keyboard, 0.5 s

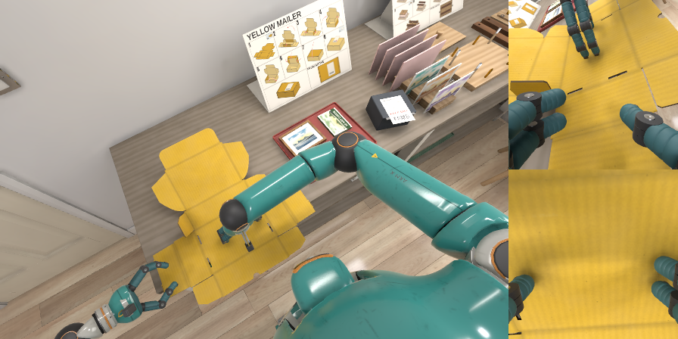R -126 789 212, -9 99 13, -88 -2 -48, 101, tips 0 -59 146, 12 59 147, -12 58 147. L -324 736 65, 67 43 61, 38 51 -77, 45, tips 0 31 145, 12 -31 146, -12 -31 147. Base. Camera 1609, -9 88 47, 99 11 0

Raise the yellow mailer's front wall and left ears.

R> x15 index 0 0 -1 L> d56 f49 s61 i32 e17 j27 x1
